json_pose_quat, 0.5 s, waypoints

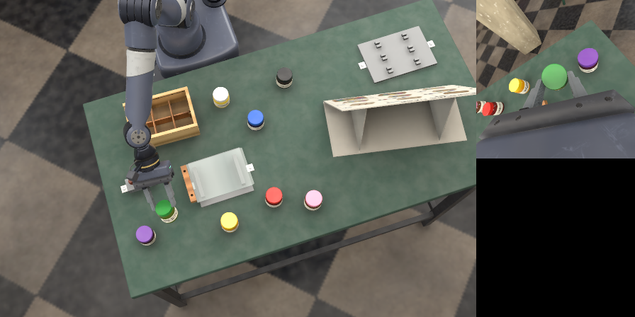R 640 -205 118, 76 1 -65, -15 -97 -19, 47. Base. Camera 1105 -55 1652, -32 6 -94, 31 95 -5
{"arm": {"position": [0.640, -0.205, 0.118], "rotation": [0.054, -0.902, 0.110, -0.414], "gripper": 0.047}, "base": [0.000, 0.000, 0.000]}

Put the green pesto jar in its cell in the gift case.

{"arm": {"position": [0.458, -0.210, 0.147], "rotation": [-0.117, -0.867, 0.317, -0.366], "gripper": 0.037}}
